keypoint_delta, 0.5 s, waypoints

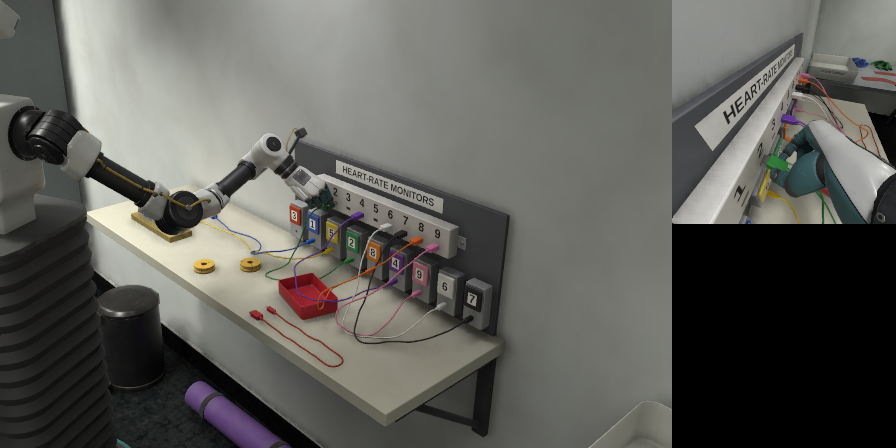R -19 766 1862, 41 84 37, 66 1 -75, 5, tips 19 33 124, 16 60 125, 7 45 62, -11 43 55, -22 42 51. Base. Camera 1829, 0 41 91, 100 -1 0

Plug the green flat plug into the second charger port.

R487500487503500497496500504t499514496i502486495m500500500r500500500l501499501 B500500500
